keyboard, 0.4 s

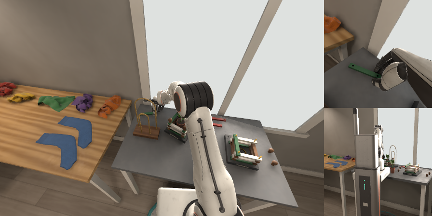R -63 766 728, -20 98 -6, -2 6 100, 25, tips 21 43 177, 30 90 178, 6 90 178, -18 91 172, -39 93 155. Base. Camera 791, 0 70 71, 100 0 0

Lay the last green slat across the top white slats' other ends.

> x10 thumb 1 8 0 index 0 -6 0 middle 0 -4 1 ring 1 -5 0 little 0 -5 0
